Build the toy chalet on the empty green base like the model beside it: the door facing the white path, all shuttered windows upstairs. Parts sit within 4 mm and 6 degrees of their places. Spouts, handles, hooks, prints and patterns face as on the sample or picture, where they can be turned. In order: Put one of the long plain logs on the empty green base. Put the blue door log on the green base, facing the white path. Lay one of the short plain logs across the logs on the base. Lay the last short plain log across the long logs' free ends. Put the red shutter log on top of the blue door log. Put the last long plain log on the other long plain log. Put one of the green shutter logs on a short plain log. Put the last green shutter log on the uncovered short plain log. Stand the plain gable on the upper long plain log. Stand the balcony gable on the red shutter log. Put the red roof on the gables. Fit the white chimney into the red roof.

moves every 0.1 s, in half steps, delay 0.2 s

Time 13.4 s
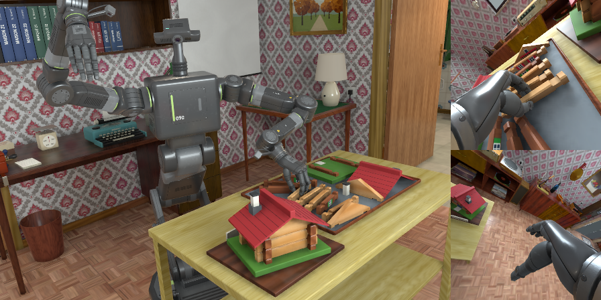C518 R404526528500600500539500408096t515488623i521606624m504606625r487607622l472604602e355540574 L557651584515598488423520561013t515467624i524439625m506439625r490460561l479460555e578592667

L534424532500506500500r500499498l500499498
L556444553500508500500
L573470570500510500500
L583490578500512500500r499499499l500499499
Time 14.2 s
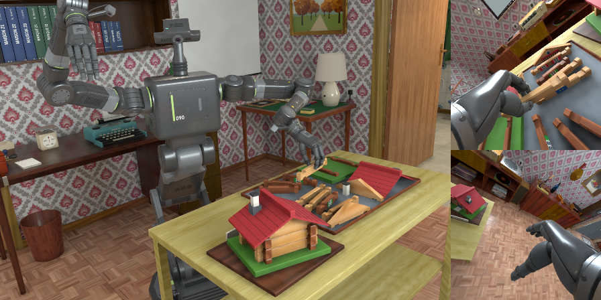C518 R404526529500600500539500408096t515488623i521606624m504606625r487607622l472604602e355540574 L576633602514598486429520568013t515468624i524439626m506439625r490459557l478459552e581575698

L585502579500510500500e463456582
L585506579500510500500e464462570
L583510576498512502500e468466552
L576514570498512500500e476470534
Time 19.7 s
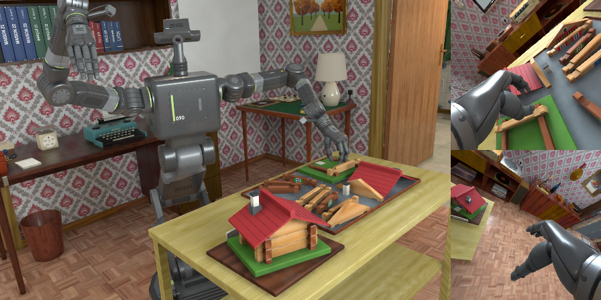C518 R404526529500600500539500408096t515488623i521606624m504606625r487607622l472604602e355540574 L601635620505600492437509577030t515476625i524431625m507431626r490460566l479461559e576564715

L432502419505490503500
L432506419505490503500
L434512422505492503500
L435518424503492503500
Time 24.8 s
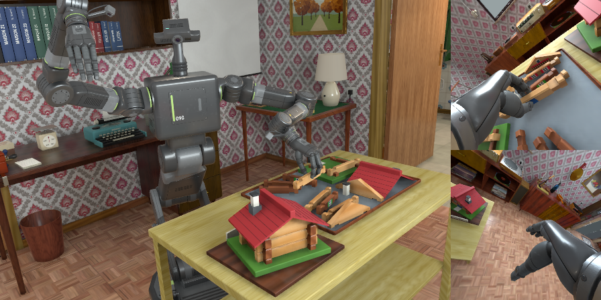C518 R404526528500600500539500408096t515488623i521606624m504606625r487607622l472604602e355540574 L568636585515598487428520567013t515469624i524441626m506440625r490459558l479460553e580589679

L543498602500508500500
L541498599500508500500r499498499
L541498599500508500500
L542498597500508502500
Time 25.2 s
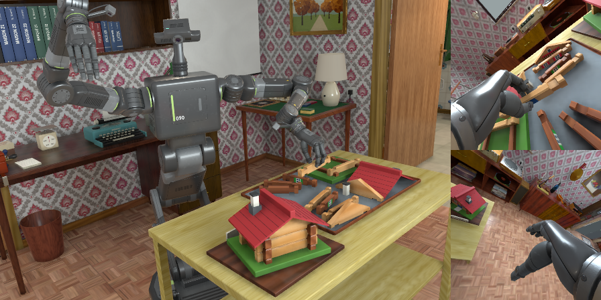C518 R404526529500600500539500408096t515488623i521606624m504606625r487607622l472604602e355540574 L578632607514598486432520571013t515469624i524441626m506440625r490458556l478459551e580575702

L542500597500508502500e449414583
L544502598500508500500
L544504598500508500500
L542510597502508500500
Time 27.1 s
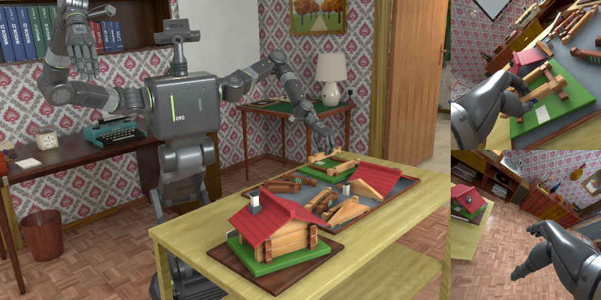C518 R404526529500600500539500408096t515488623i521606624m504606625r487607622l472604602e355540574 L598640656512598484442520579013t515469624i524441626m506440625r490457556l478459551e557548738

hold
Lt501484495m500506498
L502502498503500505500
L503506497506500508500
L503510495506500508500
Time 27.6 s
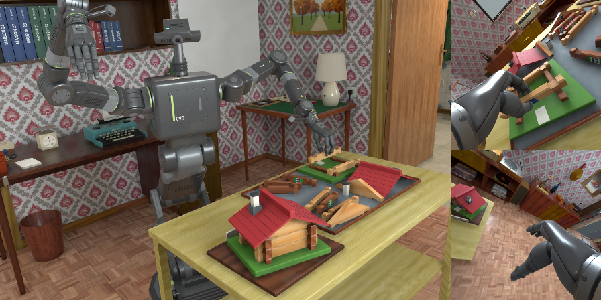C518 R404526529500600500539500408096t515488623i521606624m504606625r487607622l472604602e355540574 L598640656512598484442520579013t515469624i524441626m506440625r490457556l478459551e557548738

L501510494505500505500
L500510498
L500510500
L500510500
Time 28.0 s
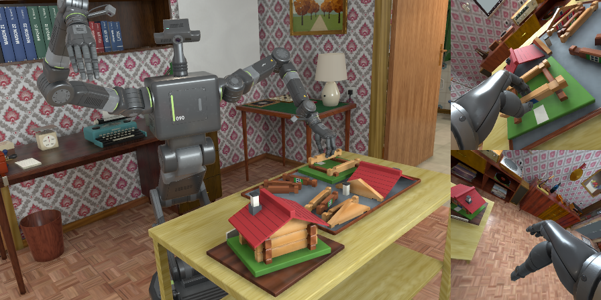C518 R404526529500600500539500408096t515488623i521606624m504606625r487607622l472604602e355540574 L599642655507599488441514580013t514468624i524441626m506440625r490457556l478459551e560545734

L500510498
L500510498
L500510498
L500510500
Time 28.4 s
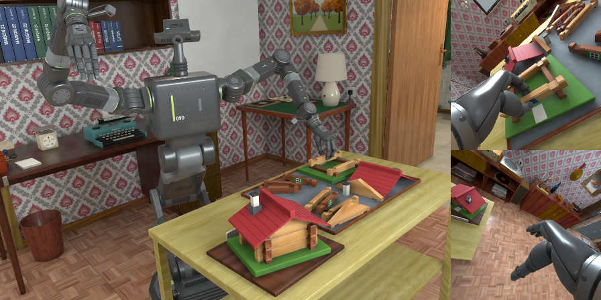C518 R404526529500600500539500408096t515488623i521606624m504606625r487607622l472604602e355540574 L599645656507599488441513580013t514468624i524441626m506440625r490457556l478459551e561547734

L500512500
L500510498
hold
hold
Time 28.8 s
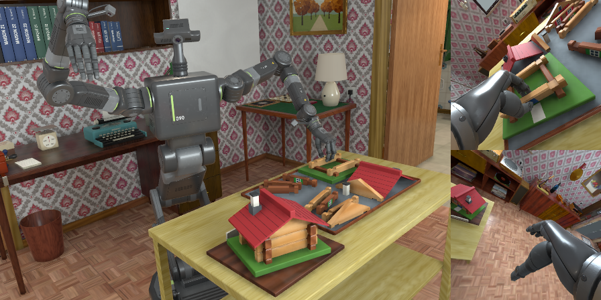C518 R404526529500600500539500408096t515488623i521606624m504606625r487607622l472604602e355540574 L599647655507599488441513580013t515468624i524441626m506440625r490457556l478459551e562549734

Lt502485495i499508497m500505498
L500498498t501493498i499504499m500502499
Lt500501500i500499500m500499500
hold
Lt500501500i500498500m500498500
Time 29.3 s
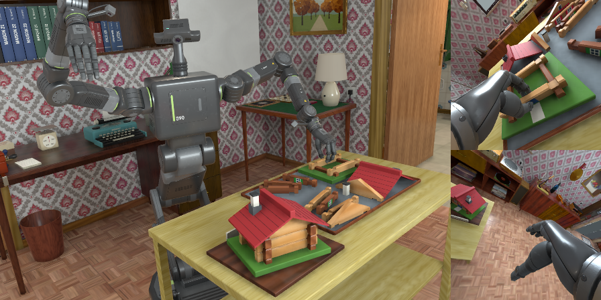C518 R404526529500600500539500408096t515488623i521606624m504606625r487607622l472604602e355540574 L599647655507599488441513580014t515469624i524440626m506440625r490457556l478459551e562550734

Lt500502500i500498500m500498500
Lt500504500i500496500m500496500
L498496500t500507500i500492500m500493500r500502504l500500503
L498486498t500504500r500501504l500501503
L498472498m500496500r500502507l501502506
L495452495500502500500r500500504l500501503
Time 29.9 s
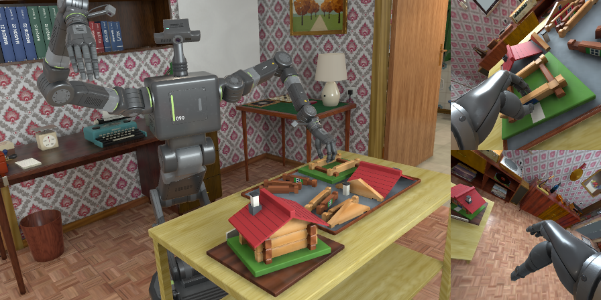C518 R404526529500600500539500408096t515488623i521606624m504606625r487607622l472604602e355540574 L599647655507599488441513580025t514474624i524435626m506434625r490458557l478459552e562550734

L487438487500506500500r500500503l500500503
L462450461502516502500r500500502l500500502
R498500498 L435474434503524503500r500500502
L421492421505530503500r500500502
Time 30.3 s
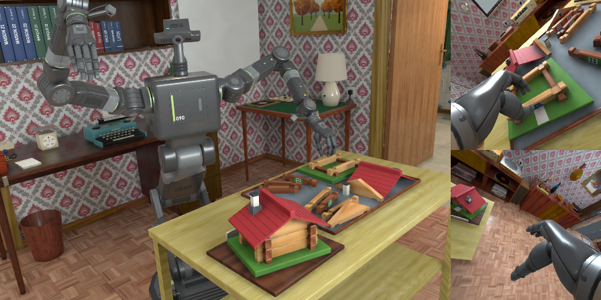C518 R404526529500600500539500408096t515488623i521606624m504606625r487607622l472604602e355540574 L598639654507599488443514581031t514476624i524430626m506430625r490459563l478460557e560541733

L420496418506532501500l501500501
L420498418506532501500r500501501
L420498418504532501500r500501501
L420500418504532501500
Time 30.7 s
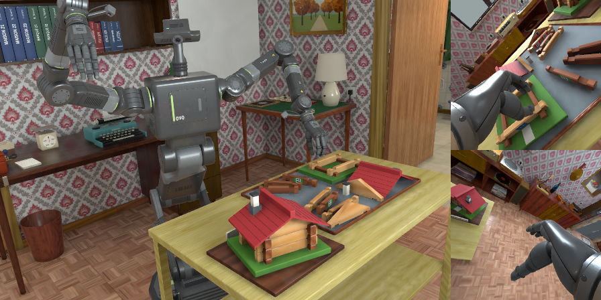C518 R404526529500600500539500408096t515488623i521606624m504606625r487607622l472604602e355540574 L583635640503600491460510591031t514476624i524430626m506430625r490459565l478460559e565536723

L421500421504532501500e538508422
L424500426504530501500e534516423
L428502428504528501500e532526429
L433506432504526501500e529528427
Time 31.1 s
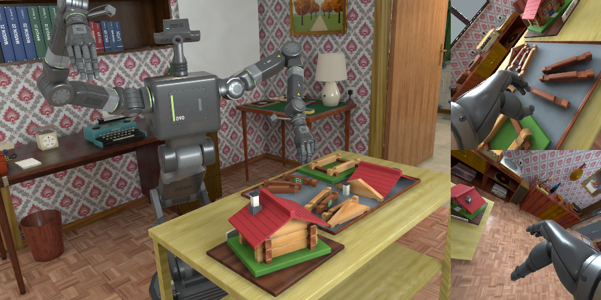C518 R404526529500600500539500408096t515488623i521606624m504606625r487607622l472604602e355540574 L566636624501600494481506598031t514476624i524430626m506430625r490460566l479460559e573537708

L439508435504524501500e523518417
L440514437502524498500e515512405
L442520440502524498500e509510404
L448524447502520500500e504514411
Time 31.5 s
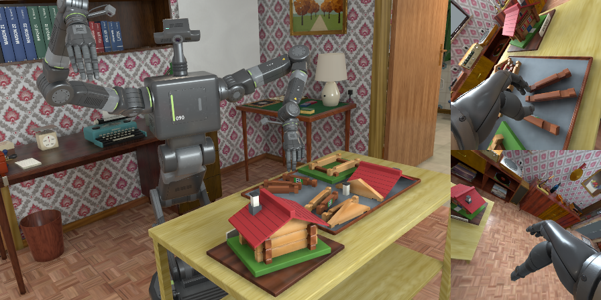C518 R404526529500600500539500408096t515488623i521606624m504606625r487607622l472604602e355540574 L552637610499600498500502600031t514476624i524430626m506430625r490460566l479460559e579541692

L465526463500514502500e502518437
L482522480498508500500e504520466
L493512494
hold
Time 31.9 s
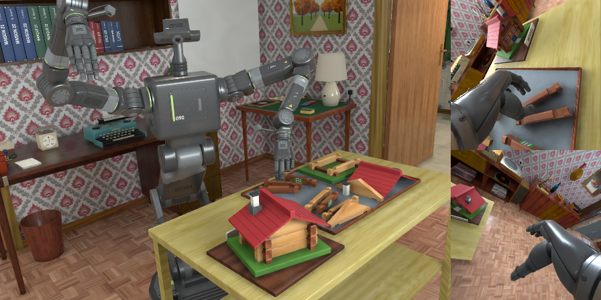C518 R404526528500600500539500408096t515488623i521606624m504606625r487607622l472604602e355540574 L542642600500600501514499599031t514476624i524430626m506430625r490460566l479460559e580544673

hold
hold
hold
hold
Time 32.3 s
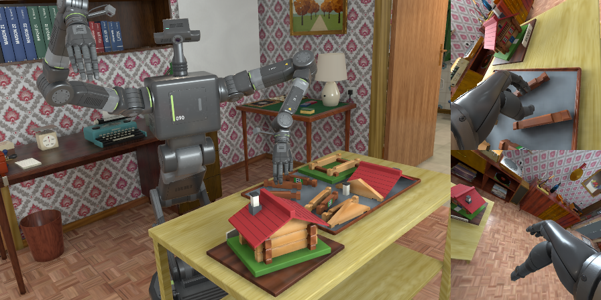C518 R404526529500600500539500408096t515488623i521606624m504606625r487607622l472604602e355540574 L541644599500600500516500599031t514476624i524430626m506430625r490460566l479460559e580546672

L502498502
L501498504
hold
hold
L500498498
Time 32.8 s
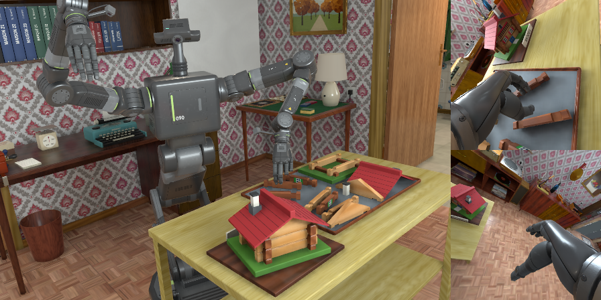C518 R404526529500600500539500408096t515488623i521606624m504606625r487607622l472604602e355540574 L541644599500600500516500599031t514476624i524430626m506430625r490460566l479460559e580546672

L501494488
L499492475500502500500
L497492456500506500500
L498496444500506500500
L497504448500506502500
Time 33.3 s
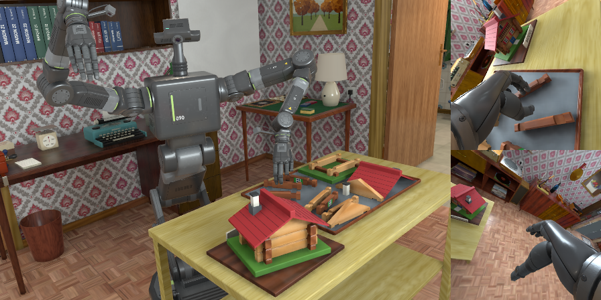C518 R404526529500600500539500408096t515488623i521606624m504606625r487607622l472604602e355540574 L541643597500600500516500599031t514476624i524430626m506430625r490460566l479460559e579544670

L498514465
L500520484
L501526496
L502530502
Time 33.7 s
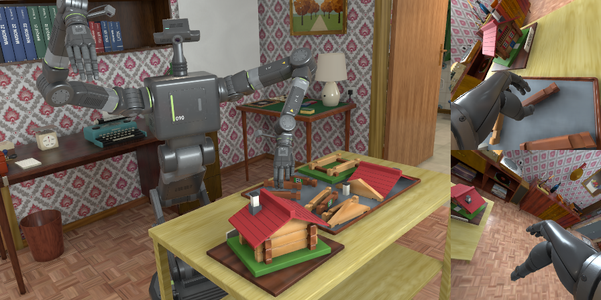C518 R404526528500600500539500408096t515488623i521606624m504606625r487607622l472604602e355540574 L540644586499600500520500598031t514476624i524430626m506430625r490460566l479460559e576543659

L501534504
L502526502
L500516502
L500506502
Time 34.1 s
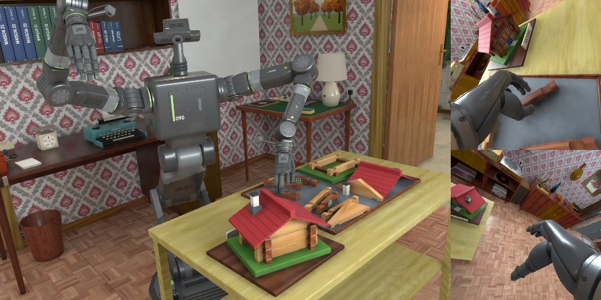C518 R404526529500600500539500408096t515488623i521606624m504606625r487607622l472604602e355540574 L540651586499600500520500598031t514476624i524430626m506430625r490460566l479460559e578549657

hold
hold
hold
Lt501495500i500506500m500505500
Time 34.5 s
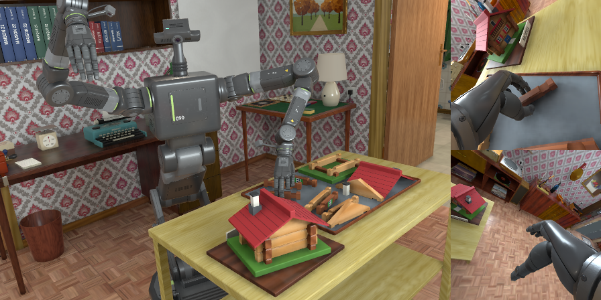C518 R404526529500600500539500408096t515488623i521606624m504606625r487607622l472604602e355540574 L540653586499600500520500598031t514476624i524430626m506430625r490460566l479460559e578552657

hold
Lt500495500i500507500m500505500
Lt500496500i500507500m500505500
Lt500496500i500507499m500505500
Lt500496500i500507499m500505500
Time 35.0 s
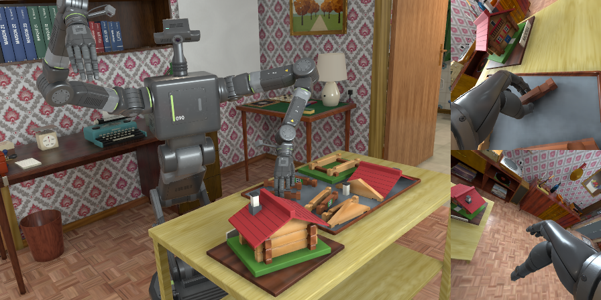C518 R404526528500600500539500408096t515488623i521606624m504606625r487607622l472604602e355540574 L540653586499600500520500598021t515472624i524436626m506435625r490460566l479460559e578552658

Lt500501500i500501499m500505500
Lt500496499i499502499m500501499
Lt501489497i499504498m500502498r500500498l500500499
Lt502484495i499507498m500504497r500500497l500500497
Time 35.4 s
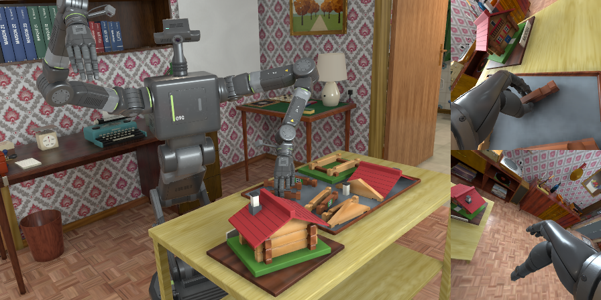C518 R404526529500600500539500408096t515488623i521606624m504606625r487607622l472604602e355540574 L540653586499600500520500598015t515471625i524441626m506440626r490460566l479460559e578552658

L500490500t502484495i499508498m499506497r500500497
L500476500r500500497l501499498
L505458507500504500500t502486496i498509497m499507497r500500497l501499498
L514440518500508500500l501499498
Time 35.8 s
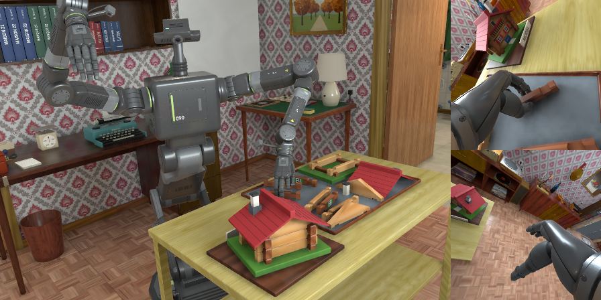C518 R404526528500600500539500408096t515488623i521606624m504606625r487607622l472604602e355540574 L540653586499600500520500598013t515468624i524441626m507440625r490460563l478460557e578552658

L531432534500514500500r500500497l500500498
L552434553500522500500
L569446567500528498500m500506498r500499497l500500498
L579460575500532498500
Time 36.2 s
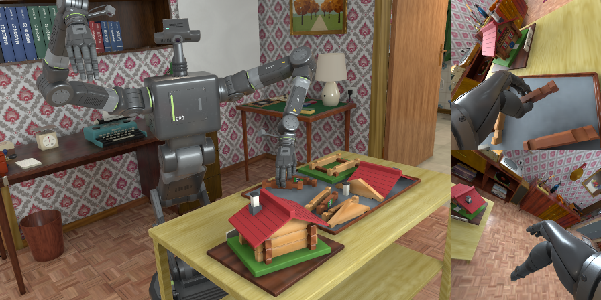C518 R404526528500600500539500408096t515488623i521606624m504606625r487607622l472604602e355540574 L544642589499600500525500597013t515469624i524441626m506440625r490460560l479459554e575538661

L584476580502534500500
L584488582502534500500r500499499l500499499
L585496585502534500500
L584500584502536500500
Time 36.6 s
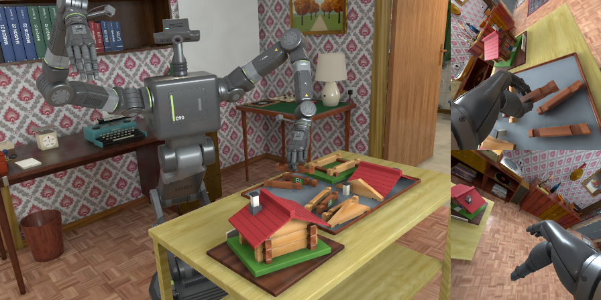C518 R403526529500600500539500408096t515488623i521606624m504606625r487607622l472604602e355540574 L559633603500600499546501589013t515469624i524441626m506440625r490459557l478459552e568522667

L584502584502536498500r500499499l500500499
L584500582502536498500
L579502577502532498500
L567506568502528500500
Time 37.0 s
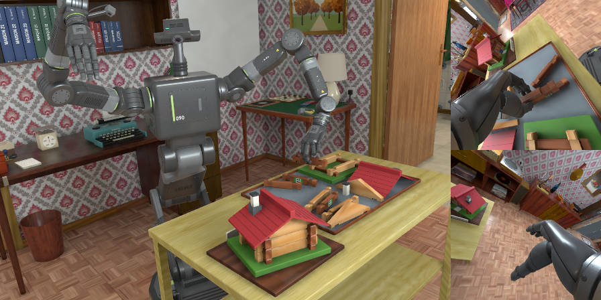C518 R404526529500600500539500408096t515488623i521606624m504606625r487607622l472604602e355540574 L576633620500600499566501575013t515469624i524441626m506440625r490458557l478458551e569522672

L548512550502522500500
L527520527
L510518510502504498500
L502510502
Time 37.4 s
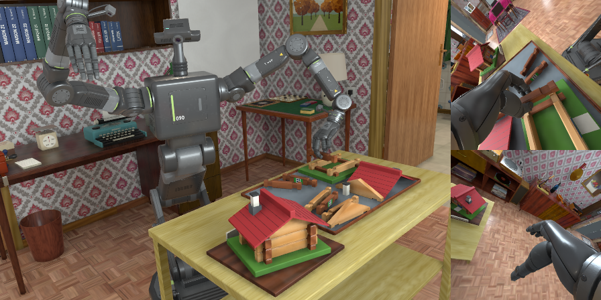C518 R404526529500600500539500408096t515488623i521606624m504606625r487607622l472604602e355540574 L590634634499600500580501560013t515469624i524441626m506440625r490458556l478459551e573528676

hold
hold
hold
hold
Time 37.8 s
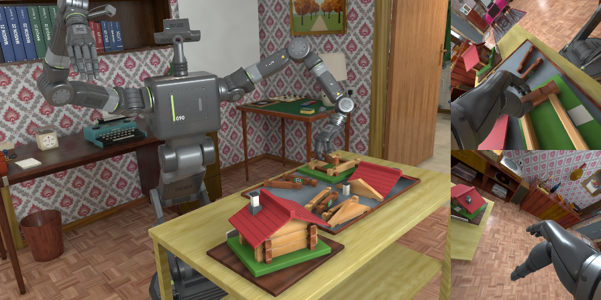C518 R404526529500600500539500408096t515488623i521606624m504606625r487607622l472604602e355540574 L592637636500600501581500559013t515469624i524441626m506440625r490458556l478459551e574530675

L498498500
hold
hold
L498498500
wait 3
L498502500499496504500
L498506498499494506500
L500508498499494504500
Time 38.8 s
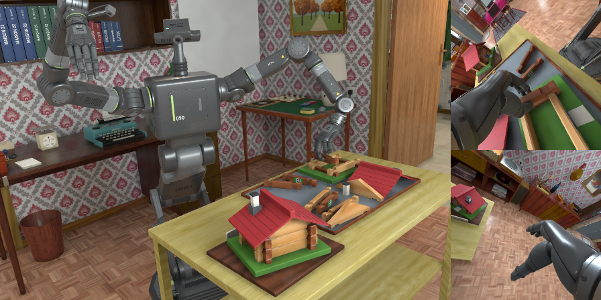C518 R404526529500600500539500408096t515488623i521606624m504606625r487607622l472604602e355540574 L592637635500600501581500559013t515469624i524441626m506440625r490458556l478459551e574530675

L500510498500496502500
L500510498
L498510500
L498510500
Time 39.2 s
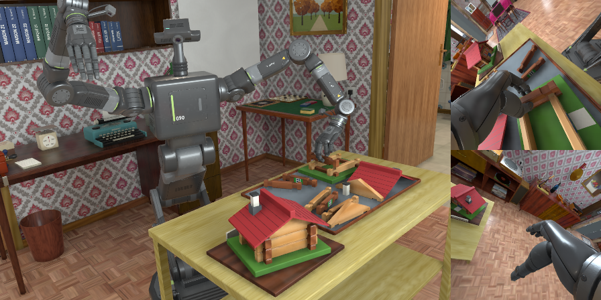C518 R404526529500600500539500408096t515488623i521606624m504606625r487607622l472604602e355540574 L592639635497600500579502562013t515469624i524441626m506440625r490458556l478459551e576533676

L500510502
L500508500
L500508500
L498510500
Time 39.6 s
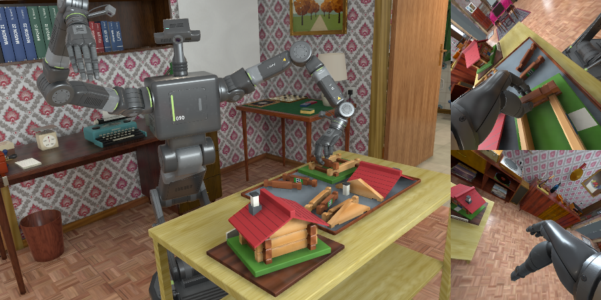C518 R404526529500600500539500408096t515488623i521606624m504606625r487607622l472604602e355540574 L592641635497600500579502562013t515469624i524441626m506440625r490458556l478459551e576535675

L498510502
L500508502
L500504502
hold
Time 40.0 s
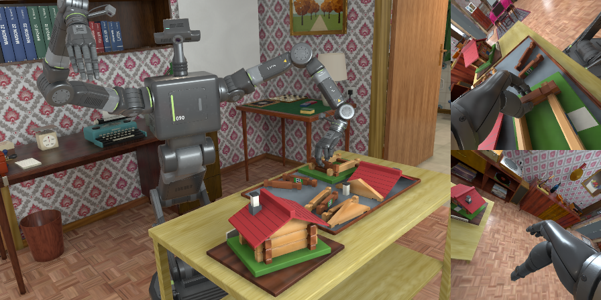C518 R404526529500600500539500408096t515488623i521606624m504606625r487607622l472604602e355540574 L592644635497600500579502562013t515469624i524441626m506440625r490458556l478459551e577536675

L498498500
hold
Lt501490497i499506498m500505498
Lt500497499i500502499m500501499
Lt500501500i500499500m500499500
Lt500501500i500498500m500498500
Lt500502500i500498500m500498500
